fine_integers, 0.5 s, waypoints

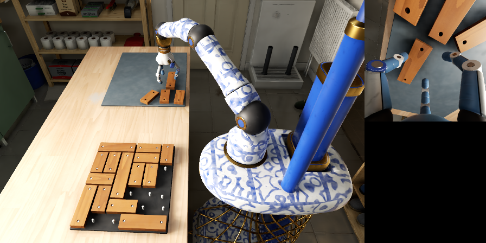R 388 -516 65, 0 1 -100, 100 -6 0, 79, tips 0 -48 147, 41 24 147, -41 24 147. Base. Camera 273 640 822, 2 -73 -68, -100 -2 -1
38833,-51611,6548,-22825,-21506,-24,7924,0,-4803,14665,4114,2370,14682,-4099,2370,14686,0,0,0

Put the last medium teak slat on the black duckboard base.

37496,-55574,5396,-22885,-21547,34,7965,0,-4798,14669,4148,2380,14684,-4066,2413,14695,12,10,1
